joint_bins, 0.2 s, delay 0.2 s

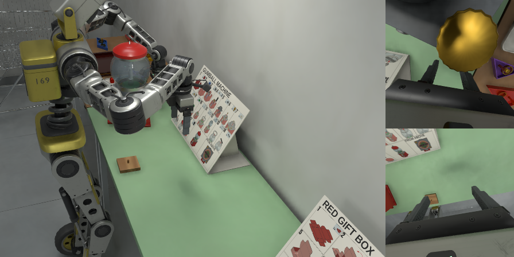R joints 113 80 -102 123 -81 96 43, 341 -331 276, 0 0 -100, 0 -100 0, 102. L joints 92 44 -120 96 -92 61 51, 449 233 78, 0 0 -100, 0 100 0, 52. Torso joints 472. Base. Camera -104 -1436 1024, 34 77 -54, 93 -38 5

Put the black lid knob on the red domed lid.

128 128 128 128 128 128 128 235 128 128 128 128 128 128 128 121 128 128 128 128
